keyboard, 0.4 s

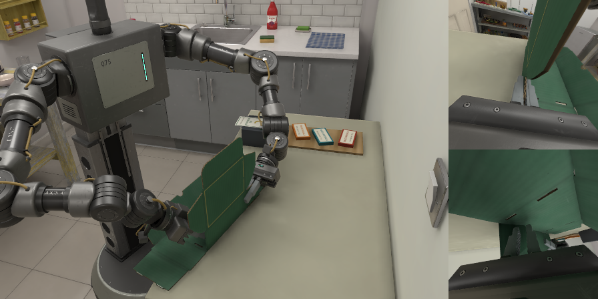R -96 701 699, 65 70 30, -42 0 91, 14. L 28 687 817, -53 34 -78, -83 2 56, 3. Base. Camera 734, -3 53 85, 100 5 0

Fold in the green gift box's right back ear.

R> a18 s9 q9 L> x3
